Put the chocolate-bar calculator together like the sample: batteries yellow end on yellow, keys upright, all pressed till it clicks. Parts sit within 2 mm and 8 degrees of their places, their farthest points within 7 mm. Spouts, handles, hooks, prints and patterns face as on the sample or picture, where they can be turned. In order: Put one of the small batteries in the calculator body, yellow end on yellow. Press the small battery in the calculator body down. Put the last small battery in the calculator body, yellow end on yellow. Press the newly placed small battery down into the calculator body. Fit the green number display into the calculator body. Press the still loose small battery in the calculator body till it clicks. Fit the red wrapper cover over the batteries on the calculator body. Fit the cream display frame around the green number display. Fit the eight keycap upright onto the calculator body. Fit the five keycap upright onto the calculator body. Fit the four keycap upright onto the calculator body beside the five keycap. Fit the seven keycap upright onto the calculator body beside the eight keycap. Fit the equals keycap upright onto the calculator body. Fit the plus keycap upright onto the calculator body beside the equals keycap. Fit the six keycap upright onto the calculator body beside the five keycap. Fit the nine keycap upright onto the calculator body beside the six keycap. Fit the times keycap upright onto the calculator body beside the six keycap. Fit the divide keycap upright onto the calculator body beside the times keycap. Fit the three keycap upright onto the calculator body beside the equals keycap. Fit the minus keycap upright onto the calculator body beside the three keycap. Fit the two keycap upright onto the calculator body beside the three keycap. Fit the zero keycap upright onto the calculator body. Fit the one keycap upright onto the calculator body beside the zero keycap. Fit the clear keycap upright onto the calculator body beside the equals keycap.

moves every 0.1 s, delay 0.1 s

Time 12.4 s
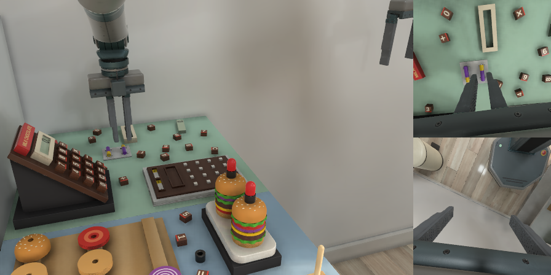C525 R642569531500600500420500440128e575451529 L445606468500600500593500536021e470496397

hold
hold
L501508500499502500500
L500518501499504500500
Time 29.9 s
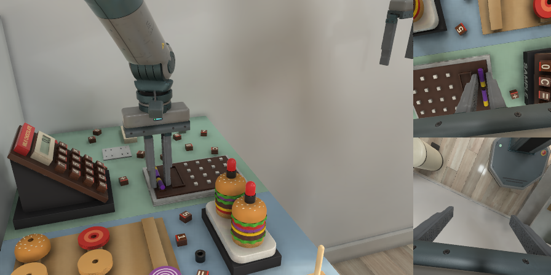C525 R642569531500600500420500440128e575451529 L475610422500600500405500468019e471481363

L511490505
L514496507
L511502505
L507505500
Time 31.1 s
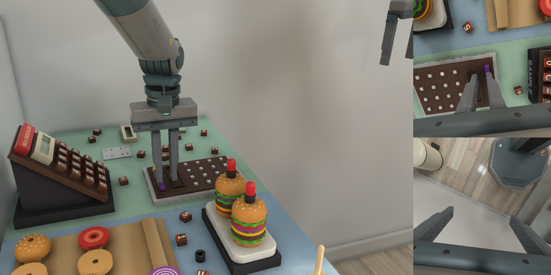C525 R642570531500600500420500440128e575451529 L479609423499600501405499469019e472481363

L503503495
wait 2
L503493496499500499514
L503483497
L502470507
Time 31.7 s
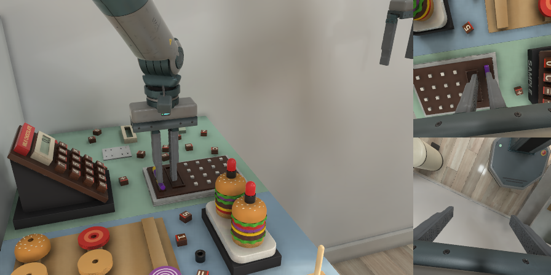C525 R642569531500600500420500440128e575451529 L479608423499600500405499469030e472481363

L502461520500501500500e496485502
L503460537500502500500
L503464552500503500500
L504472563500504500500
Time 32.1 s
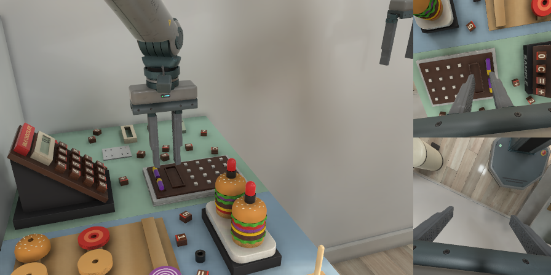C525 R642569530500600500420500440128e575451529 L479599427500600500405500469033e471477362

L503478568
L503483569500503500500
L504485570500503500500
L504488570500504500500
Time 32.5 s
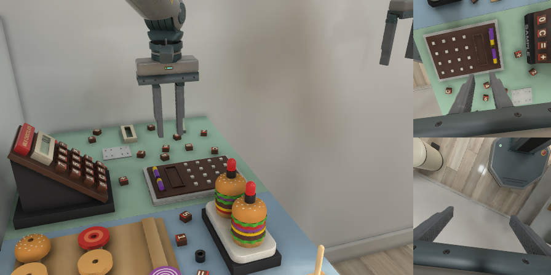C525 R642569531500600500420500440128e575451529 L479591448500600500404500473033e467479376

L504489572e497510566
L504492572500504500500e499507566
L504493573
L504495572500504501500
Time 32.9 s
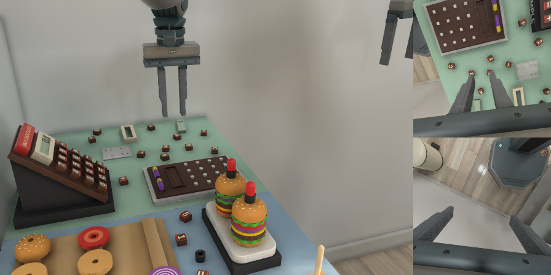C525 R642569531500600500420500440128e575451529 L479588470500600500403500477033e465483395

L504496572
L504499572501504501500
L504504569
L504510558501503500500
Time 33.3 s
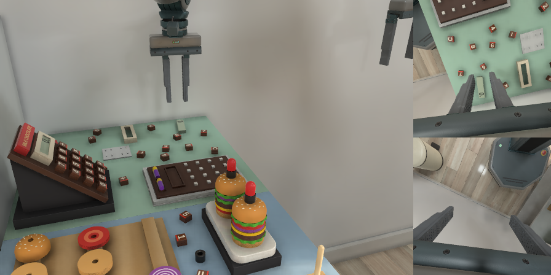C525 R642569531500600500420500440128e575451529 L480587493500600499402500480033e467485416

L503514544
L503513526
L502508513501501501500
hold
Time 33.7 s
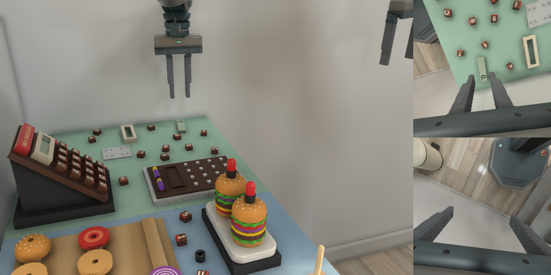C525 R642569531500600500420500440128e575451528 L480591509501600500402500483033e472489431

hold
hold
hold
L501511499
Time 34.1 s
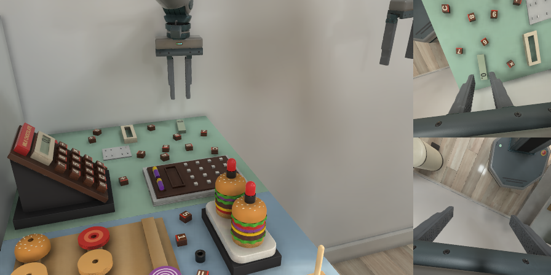C525 R642569530500600500420500440128e575451528 L480592510500600500401500483033e473490432

L501524499
L501535499
L500539499
L501541499
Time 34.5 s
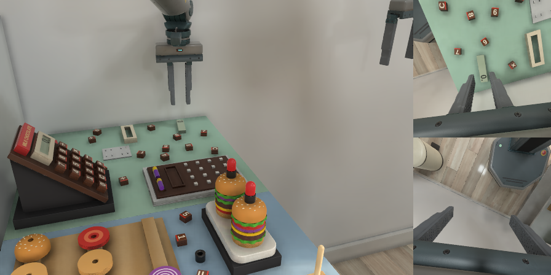C525 R642569531500600500420500440128e575451529 L480598510500600500401500483033e474493433

L501539499
L501533499
L501524499
L501514499
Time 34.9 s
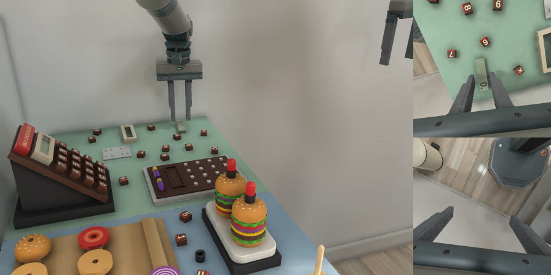C525 R642569531500600500420500440128e575451528 L480611510500600500401500483033e478500435

hold
hold
hold
L501499500499500500500
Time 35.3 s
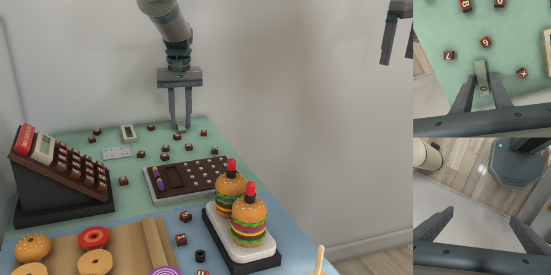C525 R642569531500600500420500440128e575451528 L480614509500600500401500483033e480502436

hold
hold
hold
L502498499500500500467
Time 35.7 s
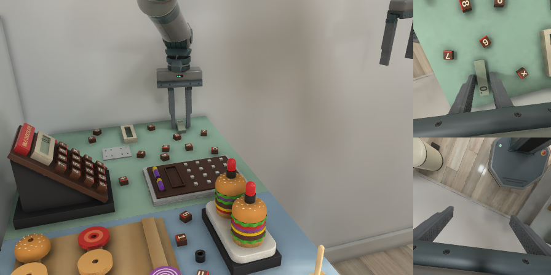C525 R642569531500600500420500440128e575451528 L480614510500600499401500483033e480502437

hold
hold
hold
L501497500
L501490500
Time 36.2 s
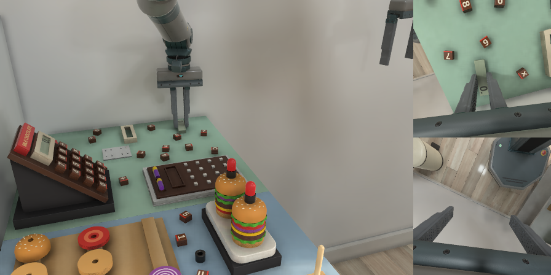C525 R642569531500600500420500440128e575451528 L480614509500600499401500483020e480502437

L501481498
L501472487500499500500
L502467473500498500500
L502469456500497500500
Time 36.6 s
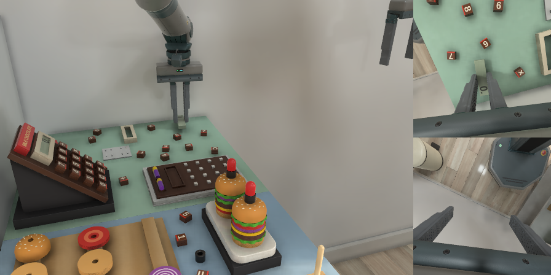C525 R642569531500600500420500440128e575451528 L480609508500600499401500483020e478500435

L502475442500496500500
L502482433500496500500
L502487429500496500500
L503491428500496499500
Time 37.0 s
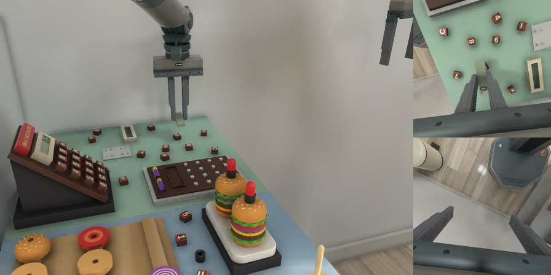C525 R642569530500600500420500440128e575451529 L480601491499600500402499479020e471494419

L504494427500496499500
L504496427499496499500
L503497427499496500500
L503498427500496500500
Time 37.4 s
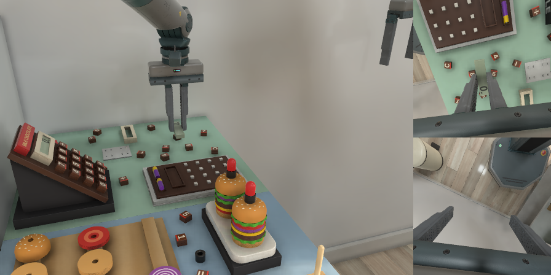C525 R642569530500600500420500440128e575451529 L481600468500600500403500475020e467489398

L502500427500496500500
L502503428500496500500
L503507430500496500500e506485450
L503512441e506489462
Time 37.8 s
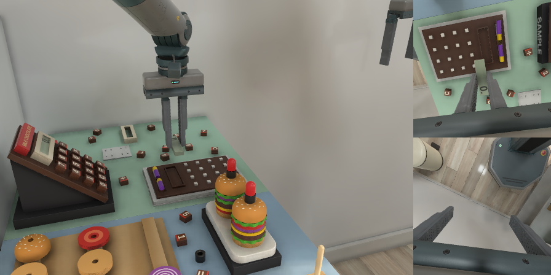C525 R642569530500600500420500440128e575451529 L482600445500600500404500471020e468485379

L502516455500498500500
L502513473
L501508486499499500500
hold
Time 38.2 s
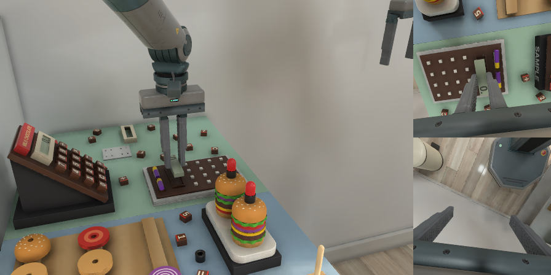C525 R642569530500600500420500440128e575451529 L483605431500600501405500468020e470482368

L502500498
hold
hold
hold
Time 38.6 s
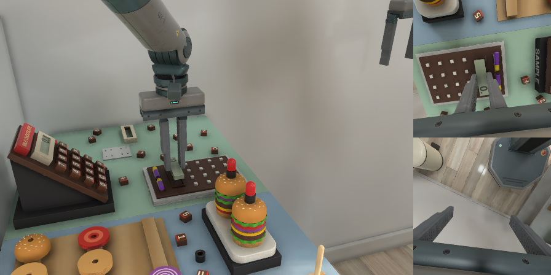C525 R642569531500600500420500440128e575451529 L483605431500600500405500468020e470482368

hold
L500501500500500496500
L500504500500500491500
L500506499500500488500
L501506499501500487500
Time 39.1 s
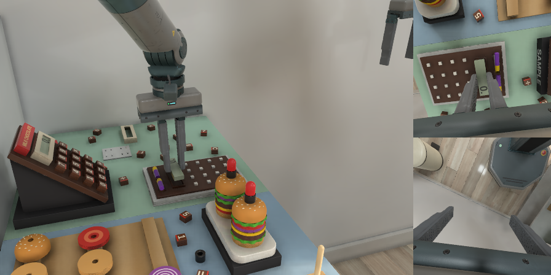C525 R642569531500600500420500440128e575451529 L483606431505600500405505468020e470482368

L501505500501500490500
L501504500
L500503501
L499502501
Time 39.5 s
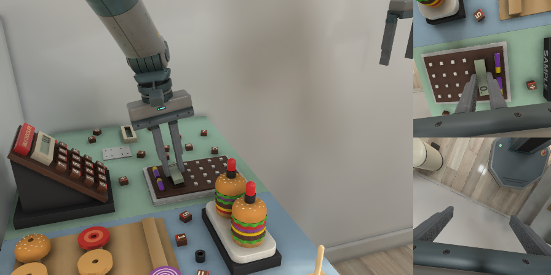C525 R642569530500600500420500440128e575451529 L482608430515599501406515468020e470482369

L498500502
L498500502500500501500
L499501501500500505500
L500502500500500509500
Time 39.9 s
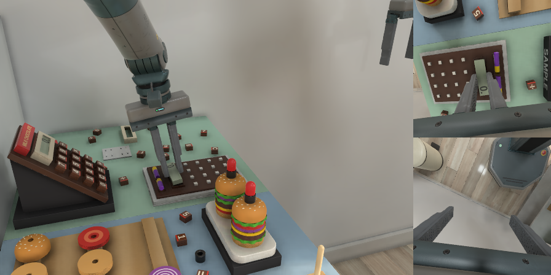C525 R642569531500600500420500440128e575451529 L482609431515599501406515468020e470483369

L501503500500500512500
L501503499500500513500
L502502499
L503501499
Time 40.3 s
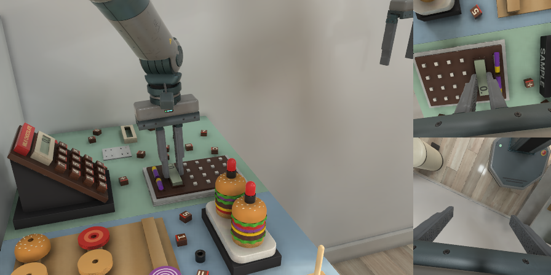C525 R642569531500600500420500440128e575451529 L482610431503600500405503468020e470484370

L503500499501500502500
hold
hold
hold
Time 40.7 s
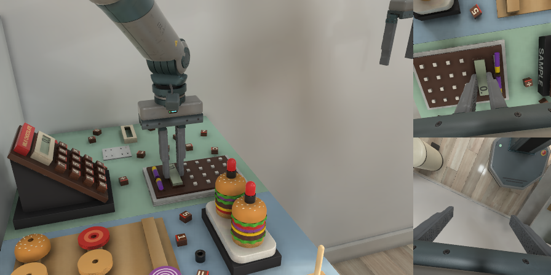C525 R642569531500600500420500440128e575451529 L482610431500600500405500468020e470485370

hold
L501499500500500500500
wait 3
L501499500500500500512
hold
hold
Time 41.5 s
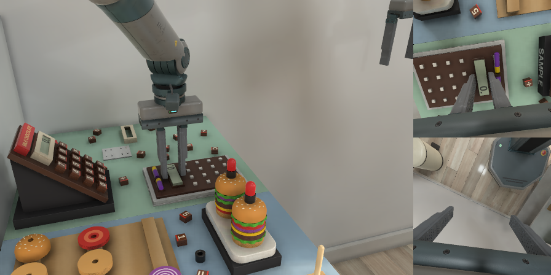C525 R642569530500600500420500440128e575451529 L482610431500600500405500468032e470485370

hold
L502495500
L503488499
L500481495
L492480484
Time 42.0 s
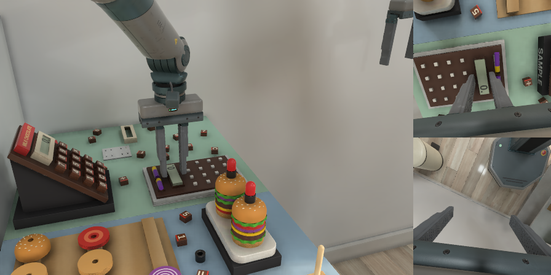C525 R642569531500600500420500440128e575451529 L482609431500600500405500468032e470484369

L484484471
L479491457
L479498450
L484505452
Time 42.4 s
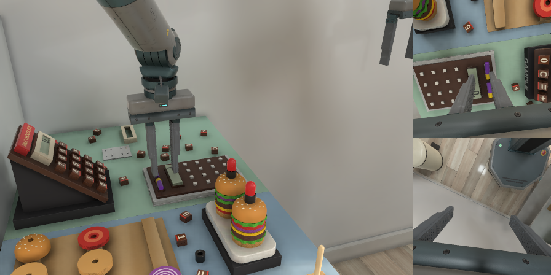C525 R642569531500600500420500440128e575451529 L477604422500600500405500468032e472479362

L490510462
L497513475
L499513488
L501510497
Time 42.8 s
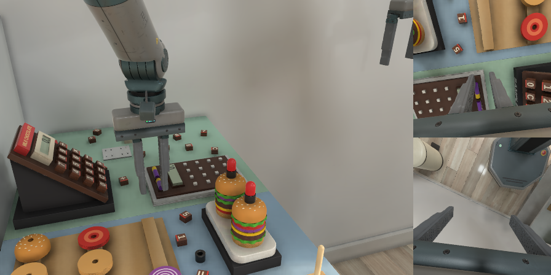C525 R642569530500600500420500440128e575451529 L474608410500600500405500468032e474475355

L500506503
L499502506
L499500507
L499499508
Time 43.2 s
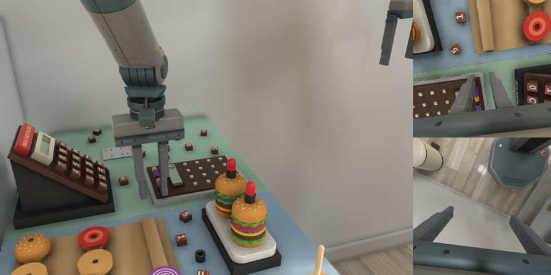C525 R642569531500600500420500440128e575451529 L473610411500600500405500468032e474477356

hold
L501497502
L502495498
L501490499
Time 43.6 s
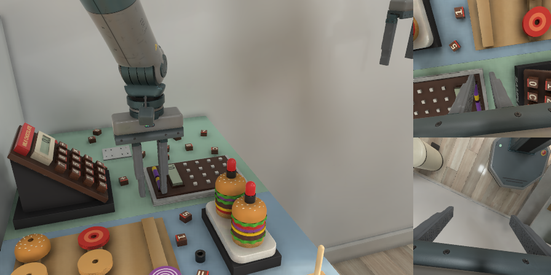C525 R642569531500600500420500440128e575451529 L473610412500600500405500468032e473478357

L500488504
L497490515
L495496521
L495504519
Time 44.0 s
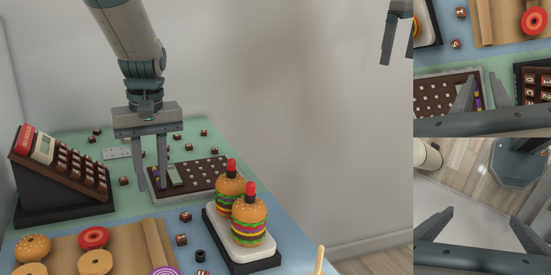C525 R642569530500600500420500440128e575451529 L472607414500600500405500468032e473476356

L497508513
L499510506
R502499499 L500508503
L501502501
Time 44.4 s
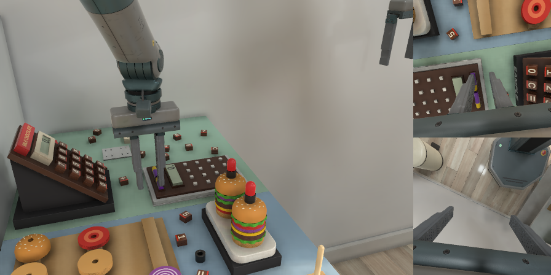C525 R642569531500600500420500440128e575451529 L471609418500600500405500468032e472479360

L501500501
hold
hold
hold
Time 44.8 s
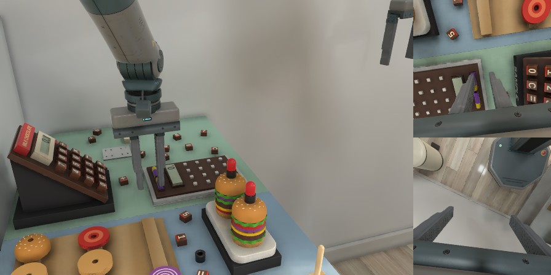C525 R642569530500600500420500440128e575451529 L471609418500600500405500468032e472480361

hold
L501490500
L499479502501498501500
L491466508504489502500
L481458516507479503500
